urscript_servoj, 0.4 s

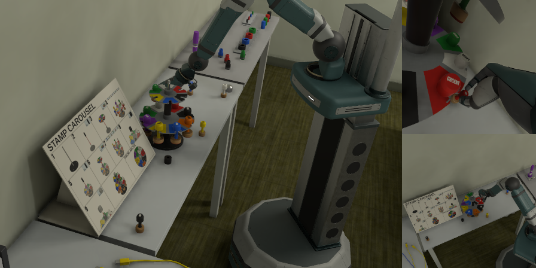R joints 22 49 107 -13 0, 598 -201 64, 0 0 -100, 93 -37 0, 8, tips 15 29 125, 16 62 126, 6 43 74. Torso joints 702. Base. Camera 1073 1408 1071, -31 -77 -55, -95 31 9
servoj([0.3832, 0.8525, 1.8633, -0.2200, -0.0001])
rq_move(233)
set_thumb([0.015, 0.029, 0.125])
set_index([0.016, 0.062, 0.126])
set_middle([0.006, 0.043, 0.074])
set_torso([0.702])
set_base([0.000, 0.000, 0.0000])

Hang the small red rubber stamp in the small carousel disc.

servoj([0.3841, 0.8665, 1.8588, -0.2303, -0.0008])
rq_move(255)
set_thumb([0.017, 0.040, 0.122])
set_index([0.017, 0.051, 0.123])
set_middle([0.006, 0.043, 0.071])
set_base([0.000, 0.000, 0.0001])
